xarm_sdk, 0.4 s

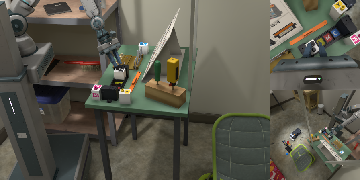R 21 -503 110, -32 -39 -86, -77 64 -1, 23. Base. Camera -1382 -698 856, 84 7 -54, 4 -100 -6
arm.set_servo_cartesian([20.8, -502.7, 109.6, -179.7, -30.4, -129.7])
arm.set_gripper_position(176)
base.move(0.0, 0.0, 0.0)

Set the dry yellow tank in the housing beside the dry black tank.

arm.set_servo_cartesian([-69.3, -521.6, 130.0, -179.1, -34.0, -121.0])
arm.set_gripper_position(246)
